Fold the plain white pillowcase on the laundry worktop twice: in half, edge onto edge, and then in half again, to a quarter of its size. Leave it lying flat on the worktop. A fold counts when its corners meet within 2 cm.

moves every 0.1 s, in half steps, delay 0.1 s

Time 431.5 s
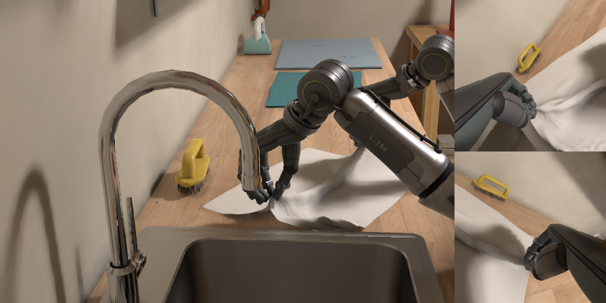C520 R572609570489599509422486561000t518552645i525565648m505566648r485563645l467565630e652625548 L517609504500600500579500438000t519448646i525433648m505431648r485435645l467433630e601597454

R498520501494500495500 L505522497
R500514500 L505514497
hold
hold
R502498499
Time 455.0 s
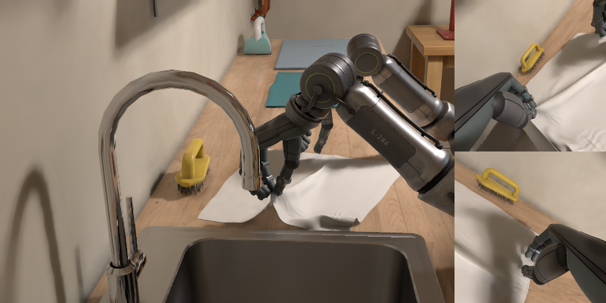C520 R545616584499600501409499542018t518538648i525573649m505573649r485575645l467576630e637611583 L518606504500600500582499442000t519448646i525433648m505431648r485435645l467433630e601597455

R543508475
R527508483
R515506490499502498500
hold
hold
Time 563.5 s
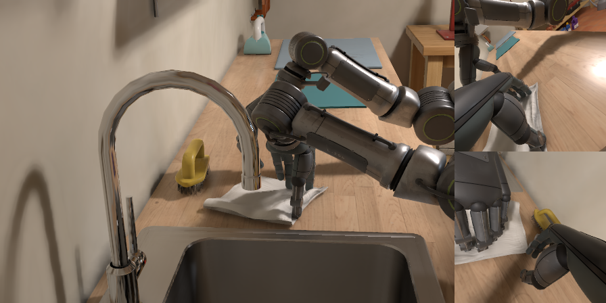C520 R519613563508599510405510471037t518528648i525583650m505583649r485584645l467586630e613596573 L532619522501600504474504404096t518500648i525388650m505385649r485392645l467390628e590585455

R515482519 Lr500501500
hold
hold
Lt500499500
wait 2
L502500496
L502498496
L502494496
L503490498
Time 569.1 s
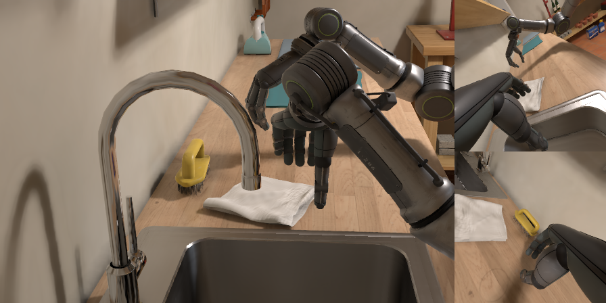C520 R522600582494600500405494470032t518530648i525579649m505580649r485581645l467585630e622591599 L532590478499599514503514401110t518508648i525381649m505380649r485380645l467382625e587593417

R459524416504506499500t500504500i500496500m500495500r500495500l500495500
R458524415504508499500t500500499i500499500m500499500
R459526416506508501500t500505498i500496499m500499499
R460530418506506501500t500499500i500499500m500499500
R464536423506506501500t500503500i500498500m500498500
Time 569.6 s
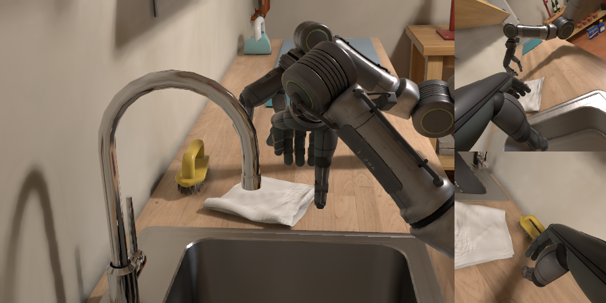C520 R514606566494600504403496474020t518537647i525574649m505576649r485575645l467578630e615595581 L532590478499599514503514401110t518508648i525381649m505380649r485380645l467382625e587593417

R471544437t501506499i500497499m500497499
R479550456t501510498i500495499m500497499
R489546474t500498501i500502500m499500500
R494538485t499494502i500504501
Rm500502501
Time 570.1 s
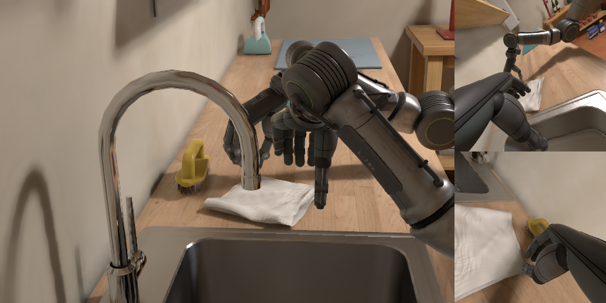C520 R509615556495600506403496476014t519541647i525572649m505573648r485575645l467578630e612597568 L532590478499599514503514401110t518508648i525381649m505380649r485380645l467382625e587593417

R499510496
hold
R502500499
hold
hold
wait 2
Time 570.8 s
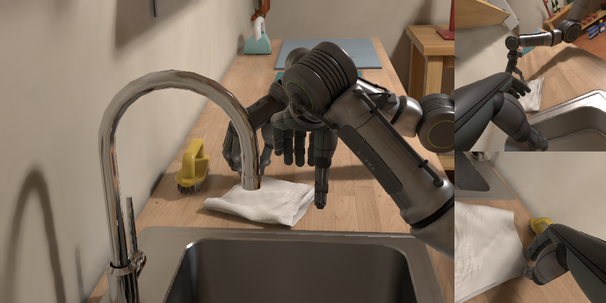C520 R508617556494600506403496476020t518537648i525575649m505575649r485575645l467578630e613598566 L532590478499599514503514401110t518508648i525381649m505380649r485380645l467382625e587593417

R501496502
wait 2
R502500503
R502504503
R502508503
R503508501
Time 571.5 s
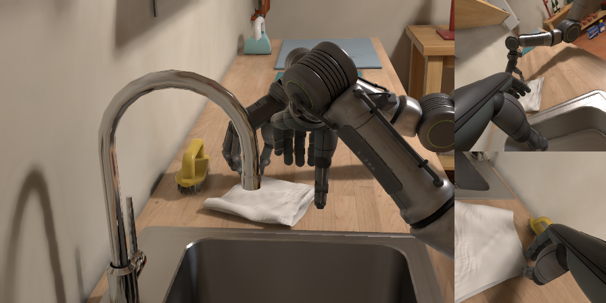C520 R508617556494600506403496476020t518537648i525575649m505575649r485575645l467578630e613598567 L532590478499599514503514401110t518508648i525381649m505380649r485380645l467382625e587593417

R503508501
hold
R503504501
hold
hold
hold
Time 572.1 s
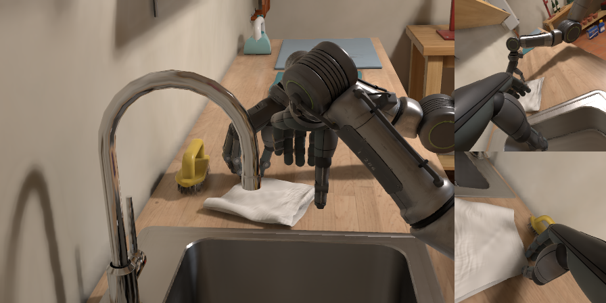C520 R508619556494600506403496476020t518537648i525575649m505575649r485575645l467578630e613599567 L532590478499599514503514401110t518508648i525381649m505380649r485380645l467382625e587593417

R502502499501500497500
Rt500501500i500498500m500498500r500498500l501498500
R503502501501506497500t500504499m500499500r500496500l501495500
R504502502500512500500t501508498i500497499m500498499r500495500l500494500
R505502504500516500500t501512497i500495498m500498499r500496500
R507500503499520503500t501509498m500498499
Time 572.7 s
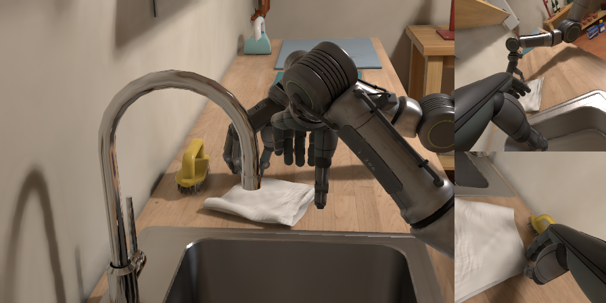C520 R508619557496600506402497478014t518541647i525573649m505573649r485571645l467574630e613599566 L532590478499599514503514401110t518508648i525381649m505380649r485380645l467382625e587593417

R508498504499522503500
R508498502501524504500m500499500r500499500l500499500
R507498503499518503500i500499500m500499500
R504498499t500501500m500499500r500499500l500499500
Rt500501500i500499500m500499500r500499500
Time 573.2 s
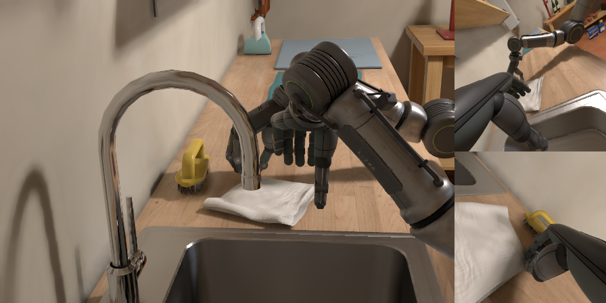C520 R509619557495600506400496492003t519549645i525569647m505571648r485569645l467571630e615601564 L532590478499599514503514401110t518508648i525381649m505380649r485380645l467382625e587593417

Ri500498500m500499500r500499500l500499500
Rt500502500m500499500r500499500
Rm500499500r500499500l500498500
Ri500498500m500498500r500498500
Rt500502499
Rt500501500r500498500l501499500
R503496501t500499500l501499500
R503494501t500498501i500501500l500499500
